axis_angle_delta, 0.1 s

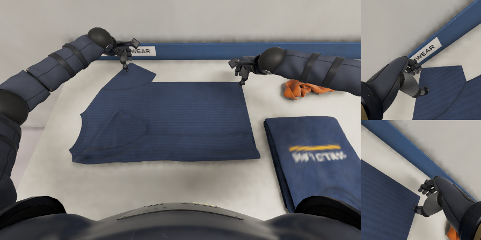R 612 -248 870, 5 0 -100, 100 0 5, 42, tips 15 19 125, 21 75 125, 4 76 125, -12 76 122, -28 78 109. L 704 234 871, 5 0 -100, -100 0 -5, 50, tips 15 -15 125, 21 -80 125, 4 -80 125, -12 -80 121, -27 -82 109. Base. Head 0 60. Camera 117 0 1386, 50 0 -87, 0 -100 0

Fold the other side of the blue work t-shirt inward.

right position: 0.4 -0.2 -0.9; gripper: 4.2; thumb: 0.0 0.0 0.0; index: 0.0 0.1 0.0; middle: 0.0 0.0 0.0; ring: 0.0 0.0 0.0; little: 0.0 0.0 0.0
left position: 0.8 0.0 -0.9; gripper: 5.0; thumb: 0.0 0.0 0.0; index: 0.0 0.0 0.0; middle: 0.0 0.0 0.0; ring: 0.0 0.0 0.0
base: 0.0 0.0 0.0
